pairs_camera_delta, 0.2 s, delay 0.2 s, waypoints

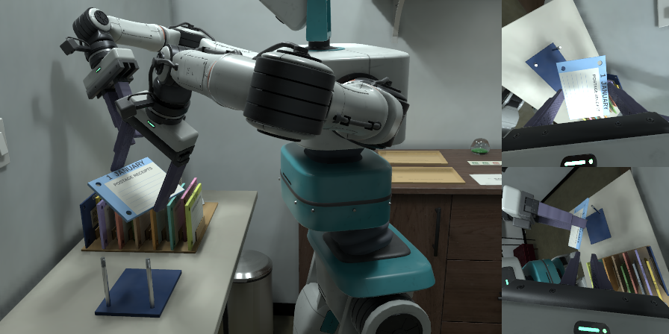R -239 -64 1056, 38 91 -18, -68 41 61, 26. L -205 32 955, -37 73 58, -74 -61 29, 104. Base. Camera 505, -3 -96 -29

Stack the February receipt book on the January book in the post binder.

R: position x=-56 y=+53 z=+43 rotation rx=+0.9 ry=-20.2 rz=+16.0 | L: position x=-4 y=+43 z=-9 rotation rx=-9.3 ry=-9.4 rz=-20.5 grip=-3 | base forward=+0 left=+0 turn_left=+0.0
